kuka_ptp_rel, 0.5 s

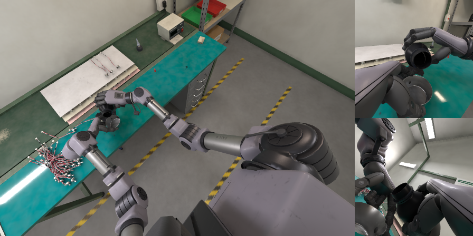R joints 29 -8 74 68 -48 -73, 687 1 137, 53 58 -62, 39 48 79, 58, tips 15 9 124, 24 81 125, 5 83 125, -14 83 122, -36 83 110. L joints 30 -10 76 31 -74 1, 617 36 73, -17 -61 -78, -96 26 0, 69, tips 15 -8 124, 25 -95 127, 5 -89 125, -12 -43 56, -28 -40 50. Torso joints 413. Base. Camera 198 -41 740, 25 -27 -93, -73 -68 0

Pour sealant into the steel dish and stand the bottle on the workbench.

R: PTP_REL {A1 -1.29, A2 -0.32, A3 1.65, A4 1.34, A5 1.03, A6 -6.28}
R: GRIP(43.1)
L: GRIP(53.4)
L: SET_index({index_x 0.0, index_y 0.2, index_z -0.9})
L: SET_middle({middle_x -1.0, middle_y -0.2, middle_z 0.0})
